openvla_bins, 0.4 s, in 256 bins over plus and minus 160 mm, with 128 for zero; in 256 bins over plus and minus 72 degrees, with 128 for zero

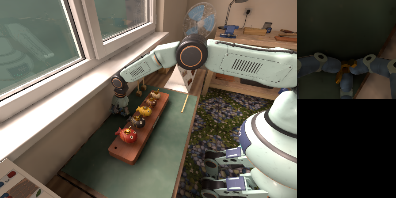R -175 85 825, -16 72 67, -81 -49 33, 11, tips 0 -17 132, 11 7 132, -9 5 131. Base. Camera 592, -1 -78 -63

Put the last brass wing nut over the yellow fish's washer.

129 121 122 129 125 123 0 128 129 128 128 127 128 130 127 127 128 128 128
